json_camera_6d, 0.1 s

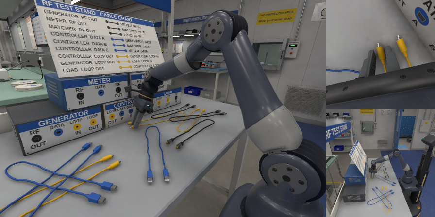R -126 69 707, -38 92 10, -47 -29 84, 22. Base. Camera 319, 2 -94 -33
{"arm": {"position": [-0.126, 0.069, 0.707], "rotation": [-0.796, -0.273, -0.540, -0.467, -0.290, 0.836], "gripper": 0.022}, "base": [0.000, 0.000, 0.000]}

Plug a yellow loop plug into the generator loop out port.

{"arm": {"position": [-0.126, 0.075, 0.709], "rotation": [-0.796, -0.273, -0.540, -0.466, -0.291, 0.835], "gripper": 0.022}, "base": [0.000, 0.000, 0.000]}
